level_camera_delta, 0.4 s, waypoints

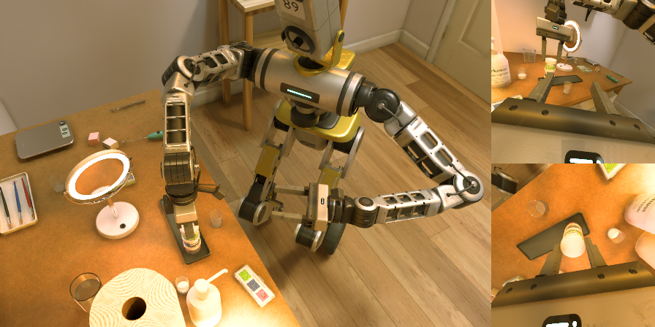R -139 845 553, 0 100 0, 20 0 -98, 44. L 79 822 606, -99 0 15, 15 0 99, 70. Base. Camera 1706, 0 75 67, 100 0 0

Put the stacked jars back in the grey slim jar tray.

R500502500500500500521 L500501500500500499500 B500500500
